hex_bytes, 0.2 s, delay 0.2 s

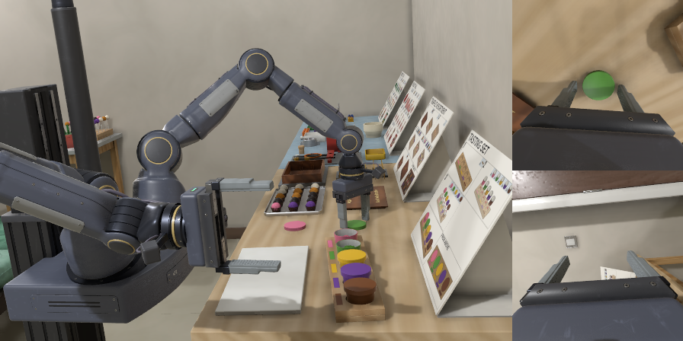R -8 259 763, 96 0 -28, 0 100 0, 110. L 223 502 1466, 0 100 0, -79 0 -62, 76. Base. Camera 520, -2 22 97, 100 9 0

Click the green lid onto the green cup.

8008008008008008000118037FE8008008008004E0800800800
